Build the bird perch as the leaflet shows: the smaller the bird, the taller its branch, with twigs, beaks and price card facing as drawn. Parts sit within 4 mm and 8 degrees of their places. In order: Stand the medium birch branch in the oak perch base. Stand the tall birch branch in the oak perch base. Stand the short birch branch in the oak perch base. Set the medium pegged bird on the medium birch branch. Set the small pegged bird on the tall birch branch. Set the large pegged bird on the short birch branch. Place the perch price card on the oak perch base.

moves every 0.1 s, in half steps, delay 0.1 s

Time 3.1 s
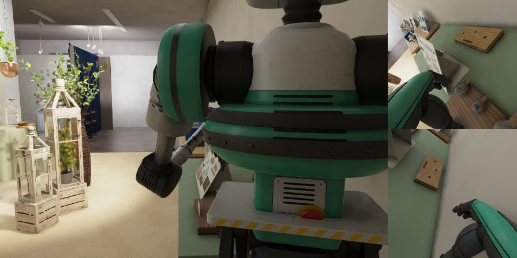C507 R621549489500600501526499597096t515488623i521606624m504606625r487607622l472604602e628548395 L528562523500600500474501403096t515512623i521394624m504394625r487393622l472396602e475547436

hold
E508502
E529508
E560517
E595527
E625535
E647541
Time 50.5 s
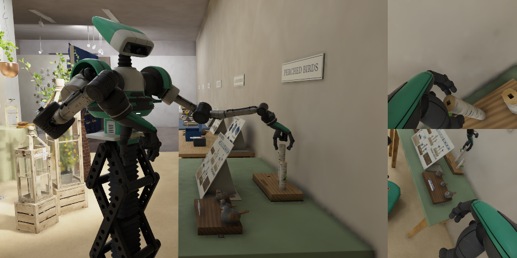C507 R461538446500600500575500566061t514509624i524585625m506585625r490540566l478539559e387516481 L612564611501600499400501498046t515484624i524423625m506422625r490460566l478460559e511523649

L501454502500502500500t500502500i500498500m500498500
L510442505500506500500l501501501
L514446515500514500500
L490464546498522501500
L462486579500530500500
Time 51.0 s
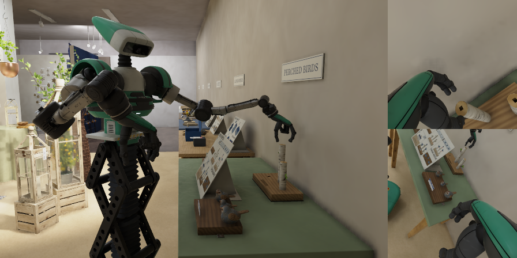C507 R461539446500600500575500566061t514509624i524585625m506585625r490540566l478539559e387516481 L613553615501600499400501507050t515486624i524421625m506420625r490460566l479461560e512520652

L439502600500534500500
L431506603500536500500
L426510598498536501500
L428512593499536503500
L427516591501536502500
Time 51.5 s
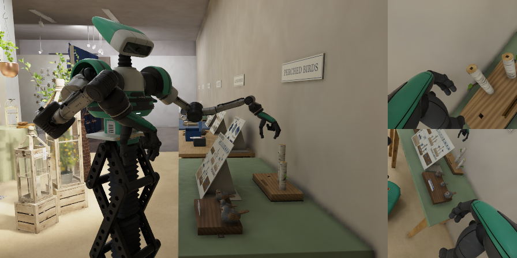C507 R460538446500600500575500566061t514509624i524585625m506585625r490540566l478539559e387516481 L595555642501600499408501538050t515486624i524421625m506420625r490460566l479461560e498524680

L427516591501536502500
L425520592501536502500
L426520594499536503500
L426522594499536503500
L425522592499536503500
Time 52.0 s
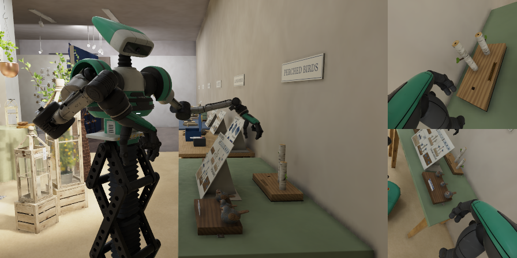C507 R460538446500600500575500566061t514509624i524585625m506585625r490540566l478539559e387516481 L579559663501600499422501562050t515486624i524421625m506420625r490460566l479461560e480524695

L424526591501536502500
L424526591501536502500
L424528591501536502500
L422530592501536502500
L422532592501536502500
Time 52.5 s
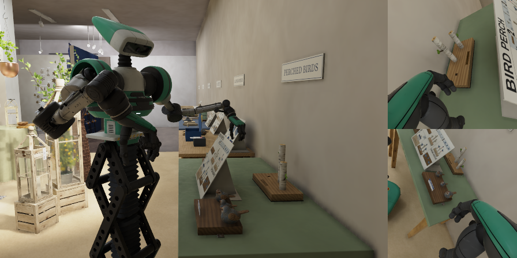C507 R460538446500600500575500566061t514509624i524585625m506585625r490540566l478539559e387516481 L560566685501600499444501583050t515486624i524421625m506420625r490460566l479461560e467527699

L423532589502536503500
L422534587502536503500
L421538585501534502500
L421542585501534502500e479484515
L422542583501534502500
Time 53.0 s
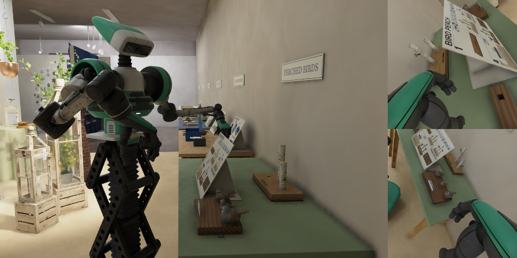C507 R461538446500600500575500566061t514509624i524585625m506585625r490540566l478539559e387516481 L540575706501600499472501596050t515486624i524421625m506420625r490460566l479461560e460526702

L426542575502534503500
L431544563501530502500
L445540548501524502500
L459532532501516502500
L479518515501510502500
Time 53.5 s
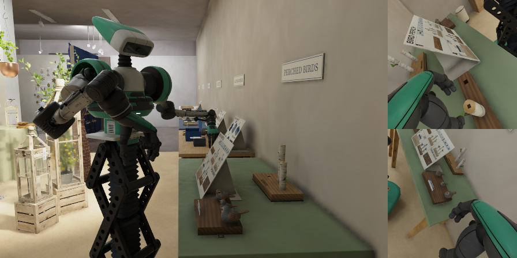C507 R460538446500600500575500566061t514509624i524585625m506585625r490540566l478539559e387516481 L525584720501600499495501600050t515486624i524421625m506420625r490460566l479461560e459523704

L491506505
hold
hold
hold
L496518498500498500500
L495536496
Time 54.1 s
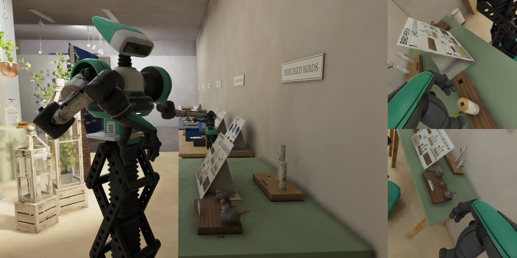C507 R460538446500600500575500566061t514509624i524585625m506585625r490540566l478539559e387516481 L524586721500600500496500600050t515486624i524421625m506420625r490460566l479461560e459523704

L493550497
L497552499500498500500t500497500i500502500m500502500
L500548500t500496500m500501500
L501538502t500490499i500504500m500504500r500500498l500499498
L500520500t500498500i500501500m500501500r499500500l500499500
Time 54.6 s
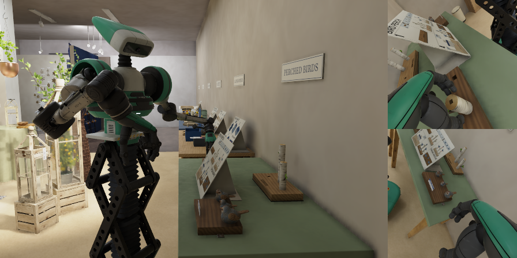C507 R461538446500600500575500566061t514509624i524585625m506585625r490540566l478539559e387516481 L523598720500600499495501600044t515482624i524423625m506422625r490460566l479461559e462526701

L500506500t500501500r500500501
Lr500500501l500500501
Lt500498500i500503500m500502500
Lt500491500i500509500m500508500
Lt500488500i500512500m500511500
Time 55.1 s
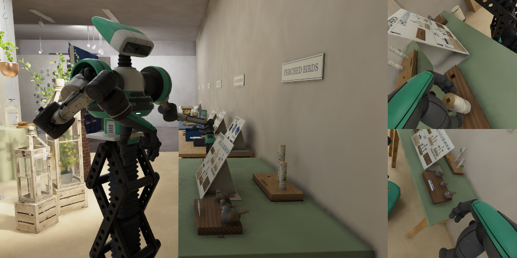C507 R460538446500600500575500566061t514509624i524585625m506585625r490540566l478539559e387516481 L523599720500600499495501600038t515479624i524427625m506425625r490460566l479460560e462526701

Lt500490500i500510500m500511500
Lt500497500i500502500m500502500
Lt501486496i499505498m500505498r500500498l500500498
Lt503474490i498510496m499509495r500500497
Lt503472490i498513496m499512495l501500497
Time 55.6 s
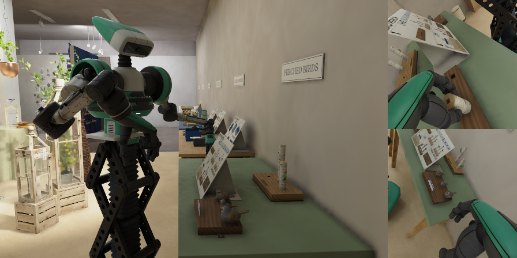C507 R460538446500600500575500566061t514509624i524585625m506585625r490540566l478539559e387516481 L523599720500600499495501600024t515472624i524433625m506431625r490460565l478460558e462526701

L500496500t503473489i498514495m499514494r500500497
L500478500i498515495m500515494r500500497l501499498
L502456496t503470488i497518495m500518494l501500498
L512442486500492500500r500500497l500500498
L525438471498482501500t503469487m499518493l500500498e474494507
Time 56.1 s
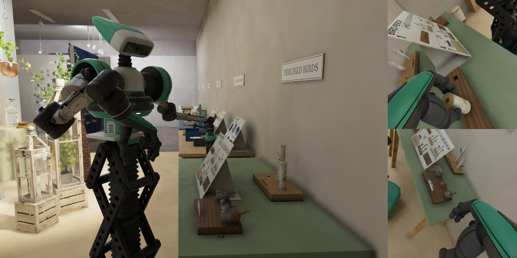C507 R461538446500600500575500566061t514509624i524585625m506585625r490540566l478539559e387516481 L524592720500600500493500600023t515471624i524434625m506432625r490460561l479460555e459525702

L545442451498470501500t503470488i498516495m500516494r500499497l500500498
L564450433500464500500t502472489i498515495m500515494l500499498
L574458422500460500500t502475491i498514496m500514495r500499498l500499498
L578464420499458498500t502476492i498513496m500513495
L579468419499458498500t502477492i498512496m500512495r499499499l500499499
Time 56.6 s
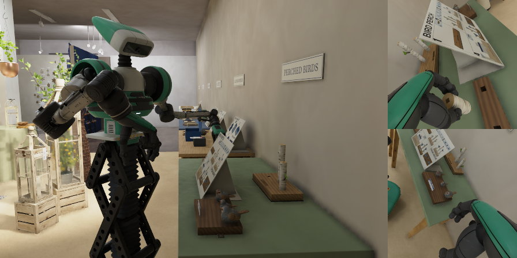C507 R461538446500600500575500566061t514509624i524585625m506585625r490540566l478539559e387516481 L540580704500600500463500593023t515471624i524434625m506432625r490459557l478459552e457528700

L578474417499458498500t501478493r499499499l500499499
L580476416499458498500t501479493i498511497
L580478416499458498500r500499499
L580482416500458500500
L580486416500458500500t502477492r500499499
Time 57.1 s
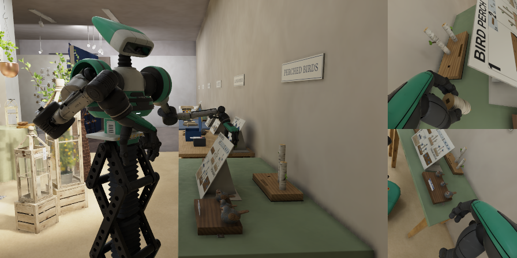C507 R460538446500600500575500566061t514509624i524585625m506585625r490540566l478539559e387516481 L560574683499600499433500574024t515472624i524434625m506432625r490458556l478458551e464531696

L582488415501458497500
L582490415501458497500
L582494415501458497500
L583500417499458498500t502476492i498512496m499513495r500499500
L582508420499458498500
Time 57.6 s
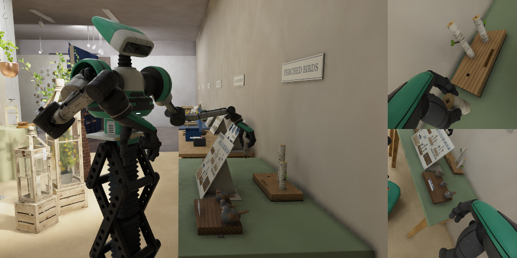C507 R460538446500600500575500566061t514509624i524585625m506585625r490540566l478539559e387516481 L580572662499600499411500545024t515472624i524434625m506432625r490457556l478458551e478532690

L582514420502458499500
L581524421502458499500
L578534424501458497500
L566548434501460497500
L551558448502464499500
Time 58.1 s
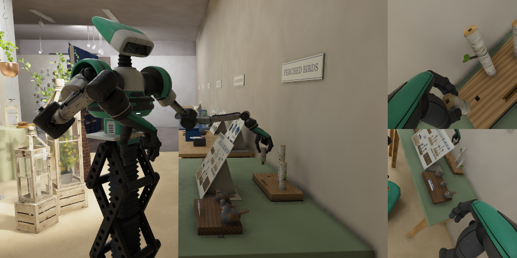C507 R461538446500600500575500566061t514509624i524585625m506585625r490540566l478539559e387516481 L600579643499600498401499511023t515472624i523434625m505432625r490457556l478458551e494534671

L531558470503472498500
L515550486503480498500
L503532498
hold
hold
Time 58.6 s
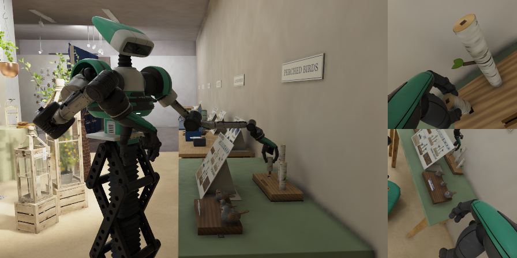C507 R461538446500600500575500566061t514509624i524585625m506585625r490540566l478539559e387516481 L604588638500600499400500497023t515472624i523434625m505432625r490457556l478458551e498536662

L498500501
hold
hold
Le503494510
Le508482525
Le514470534
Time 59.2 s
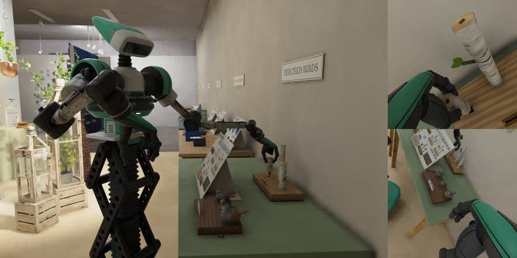C507 R461538446500600500575500566061t514509624i524585625m506585625r490540566l478539559e387516481 L604589638500600500400500497023t515472624i523434625m505432625r490457556l478458551e498534664

Le515466536
Le515464533
Le516464530
L500498500498498501500e516462526
Le516462523
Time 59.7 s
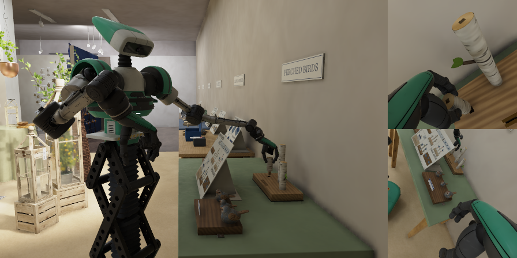C507 R461538446500600500575500566061t514509624i524585625m506585625r490540566l478539559e387516481 L604589638500600500400500496023t515472624i523434625m505432625r490457556l478458551e502526671

Le516462518
L499498503
hold
hold
hold
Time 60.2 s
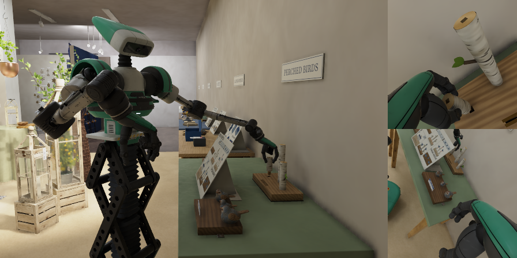C507 R461538446500600500575500566061t514509624i524585625m506585625r490540566l478539559e387516481 L604588638500600500400500496023t515472624i523434625m505432625r490457556l478458551e504521674

L498508497500506500500
L497516495500510500500
L498514497500508500500
L499506498
L500508500
L498514501
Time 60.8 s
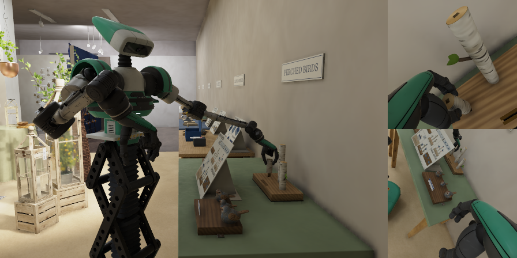C507 R461538446500600500575500566061t514509624i524585625m506585625r490540566l478539559e387516481 L604591638500600499400500501023t515472624i523434625m505432625r490457556l478458551e504522673

hold
L499504498
hold
Lt501475491
hold
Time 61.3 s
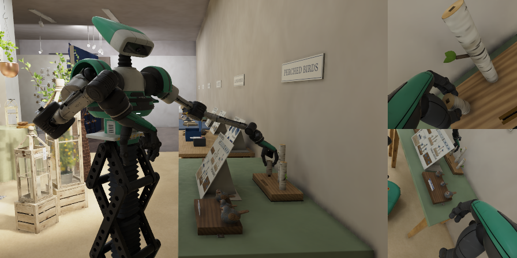C507 R461538446500600500575500566061t514509624i524585625m506585625r490540566l478539559e387516481 L603593637500600500400500501023t515472624i523434625m505432625r490457556l478458551e504522673

L500500500
L500504500
hold
hold
hold
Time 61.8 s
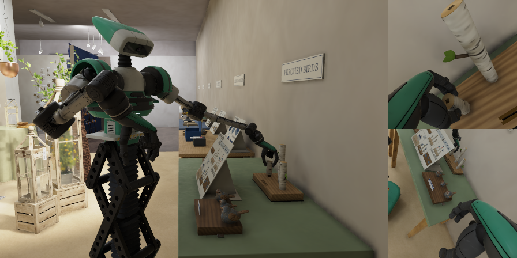C507 R460538446500600500575500566061t514509624i524585625m506585625r490540566l478539559e387516481 L603593637500600499400500501023t514472624i523434625m505432625r490457556l478458551e504522672

R498516513 L500508500
R497534525 L498516501
R493552539 L498520501
R490562546 L499516503t501481494i499509497m500510496
R488574554 L500510500t500494499i500503499m500504499
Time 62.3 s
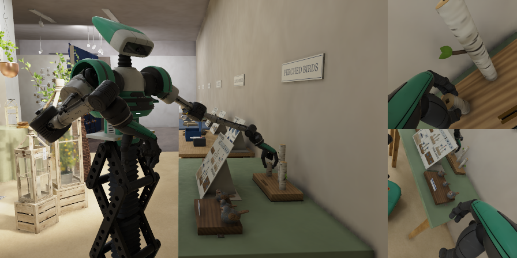C507 R459548453500600500575500566061t514509624i524585625m506585625r490540566l478539559e381521484 L603597637500600499400500501023t514472624i523434625m505432625r490457556l478458551e504524671

R489580558 Lt500501500i500499500m500499500
R491582562 Lt500501500i500498500
R492580561 L500502500t500501500i500498500m500498500
R493572554 Lt500502500i500498500m500498500
R490562546 L500494500t500506500i500495500m500494500r500501501l500501501
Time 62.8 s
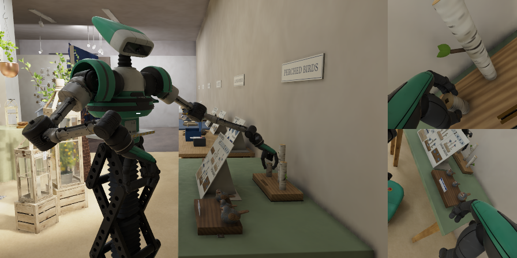C507 R457568467500600500575500566061t514509624i524585625m506585625r490540566l478539559e371529492 L603597637500600500400500501029t514474624i524432625m505429625r490457556l478458551e504524671

R491548536 L500476500t501511500i500491500m500491500r500500503l500500503
R495536526 L500454500t501504500i500497500m501498500r500502506l500501504
R498520515 L498434501t501505500i500494500m501496500r500501504l501503504
L492424502500502500500t500506500i500494500m501495500r500502506l501502505e499464540
L480420505500512500500t500506500i500493500m500495500r500501505l500500503
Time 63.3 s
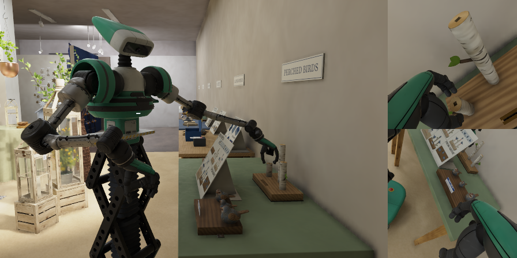C507 R456576473500600500575500566061t514509624i524585625m506585625r490540566l478539559e368532496 L603585638500600500400500501046t515483624i524423625m506421625r490459562l479461556e503519676

L466426506500526500500r500502503l500500503
L460442508499544503500r500500502
L460460508499556503500r500500501
L463470508498562501500
L461476509498564501500
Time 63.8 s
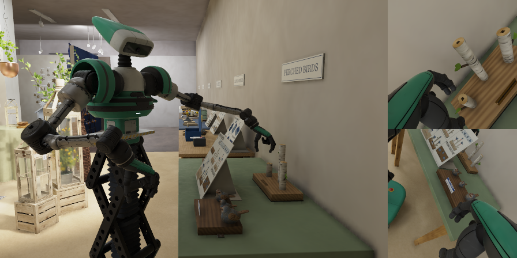C507 R456576473500600500575500566061t514509624i524585625m506585625r490540566l478539559e368532496 L594572640500600500407500537054t515487624i524419625m506419625r490460566l478461559e499508690

L459480509500566500500
L459484509500564500500
L460488508498560501500
L463492508498554501500
L470496509498544501500
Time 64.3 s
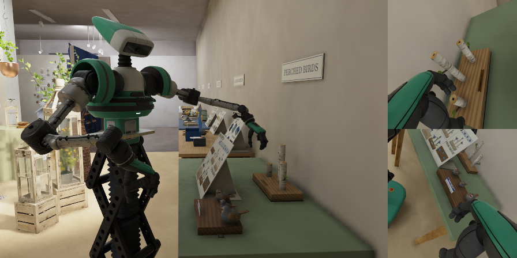C507 R456576473500600500575500566061t514509624i524585625m506585625r490540566l478539559e368532496 L584569642500600500438500579054t515488624i524419625m506419625r490460566l478461559e496502695

L478498506498532501500
L488500503
L496498500500506500500
hold
hold
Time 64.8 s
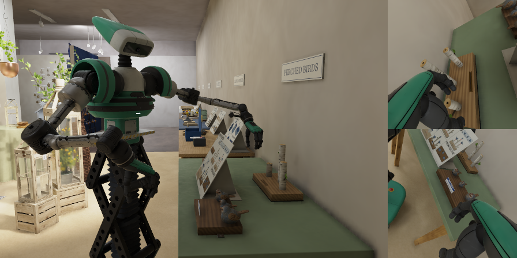C507 R456576473500600500575500566061t514509624i524585625m506585625r490540566l478539559e368532496 L581568642500600500451500587054t515488624i524419625m506419625r490460566l478461559e495502696

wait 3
B500500505
L500500500 B500500514
B501500526
B501500537
B501501548
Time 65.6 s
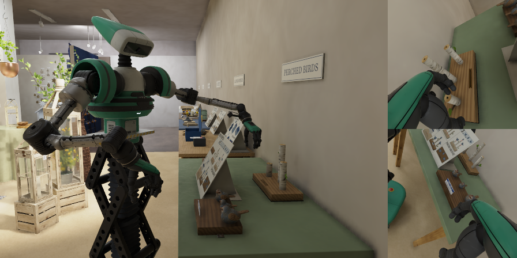C507 R462575475500600500572500570061t514509624i524585625m506585625r490540566l478539559e375532493 L578568650500600500446500584054t515488624i524419625m506419625r490460566l478461559e489502700

B501501557
B502501565
B502501572
B502501578
B502501583
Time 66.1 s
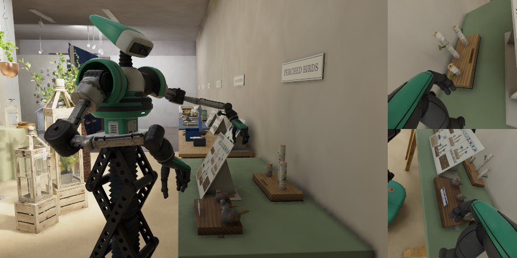C507 R488576488500600500555500584061t514509624i524585625m506585625r490540566l478539559e400532486 L564568684500600500429500571054t515488624i524419625m506419625r490460566l478461559e464502714

B502501586
B502502587
B502501586
B503501584
B502501581
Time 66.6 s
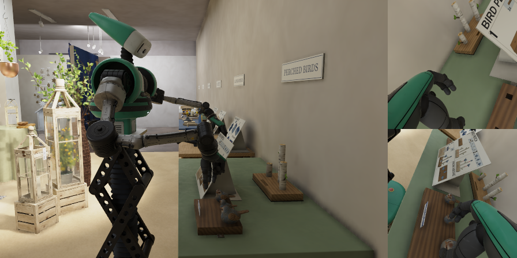C507 R518575513500600500528500596061t514509624i524585625m506585625r490540566l478539559e435532486 L532569723500600500412500547054t515488624i524419625m506419625r490460566l478461559e428502722

B502502576
B502501569
B502501562
B501501553
B501501543
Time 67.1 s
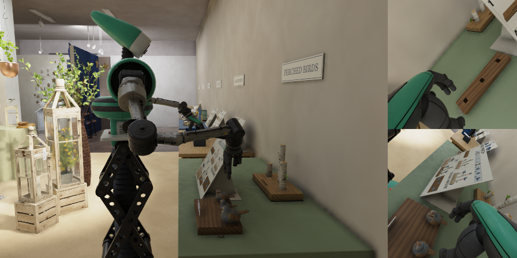C507 R536576540500600500503500600061t514509624i524585625m506585625r490540566l478539559e461532493 L499569747500600500403500524054t515488624i524419625m506419625r490460566l478461559e400502722

B501500532
B500500522
hold
hold
hold
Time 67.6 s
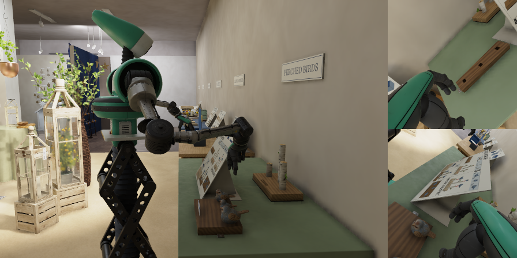C507 R540576550500600500495500600061t514509624i524585625m506585625r490540566l478539559e468532496 L486569753500600500401500516054t515488624i524419625m506419625r490460566l478461559e391502720

hold
hold
R492516505
R482534508
R470554512
R467564515
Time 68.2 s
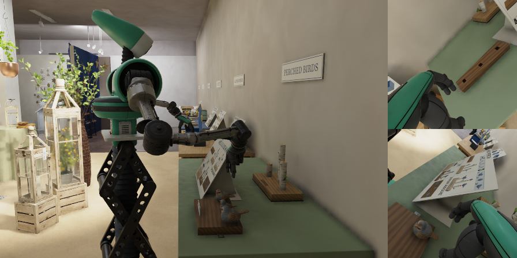C507 R537581551500600500495500600061t514509624i524585625m506585625r490540566l478539559e465534496 L486569753500600500401500516054t515488624i524419625m506419625r490460566l478461559e392502720

R464576517500502500500
R467580516
R477576511
R487566506
R496552501
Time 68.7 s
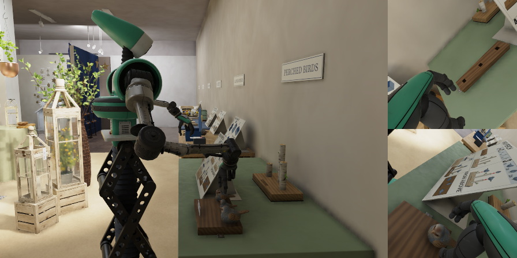C507 R531600555500600500496500600061t514509624i524585625m506585625r490540566l478539559e459539499 L486568753500600500401500516054t515488624i524419625m506419625r490460566l478461559e392502720

R497540501
R500522500
hold
hold
hold
hold
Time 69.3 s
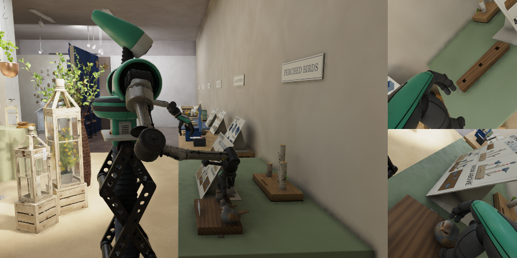C507 R530606555500600500496500600061t514509624i524585625m506585625r490540566l478539559e459540501 L486568753500600500401500516054t515488624i524419625m506419625r490460566l478461559e392502720

hold
R502500501
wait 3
R500500500t501504500i500498500m500499500
Rt501510500i499495500m500496500r500500499l500500499
R500502500t500506500i500494500m500495500r500500501l501500500
Rt500509500i500490500m500491500
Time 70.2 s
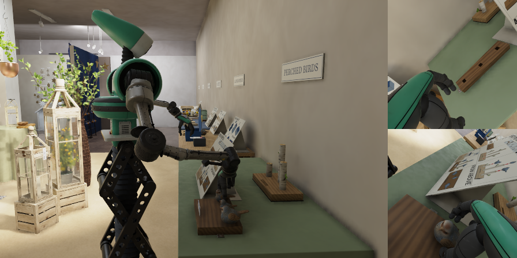C507 R531606555500600500496500600054t515514624i524582625m506583625r490540565l478539559e459540501 L486568753500600500401500516054t515488624i524419625m506419625r490460566l478461559e392502720

Rt500498500i500489500m500488500r500500501
Rt500508500i499497500m500498500r500500499
Rt501520496i499495499m500495498r500500497l500500498
Rt503535491i499490497m499492496
Rt503533490i499486497m499489496r500500497l500500497
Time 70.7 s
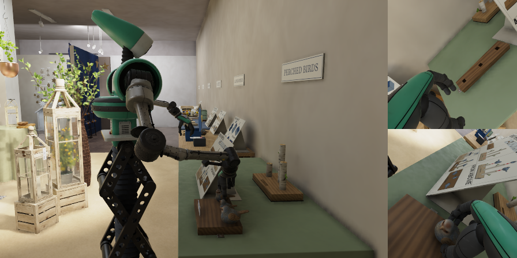C507 R531606555500600500496500600041t515518624i523575625m506574624r490540565l479540558e459540501 L486568753500600500401500516054t515488624i524419625m506419625r490460566l478461559e392502720

R499496502t504535489i498481496m500486496r500500497
R499478504i498480496m500485496r500500497l501500498
R499456504r500500497l501501498
R499436502m500486496r500500497l500501498
R500428500t504532490i498483496m500488496l500500498
